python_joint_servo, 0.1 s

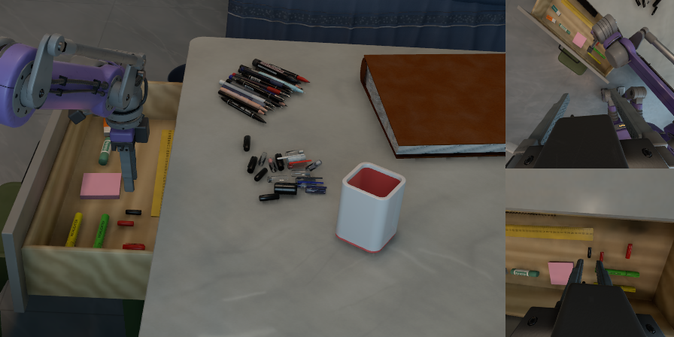R joints -30 68 108 -8 72 77, 577 190 88, 9 4 -100, -72 -69 -9, 24. L joints 11 -5 74 3 76 -11, 400 248 533, 0 0 -100, 0 -100 0, 80. Torso joints 21. Camera -150 -820 979, 59 57 -57, 72 -70 5
right.servo_j([-0.520, 1.187, 1.878, -0.137, 1.265, 1.341])
right.gripper.move(0.024)
left.servo_j([0.194, -0.096, 1.298, 0.048, 1.329, -0.199])
left.gripper.move(0.080)
torso.move(0.021)

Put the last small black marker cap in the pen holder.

right.servo_j([-0.515, 1.264, 1.884, -0.135, 1.263, 1.336])
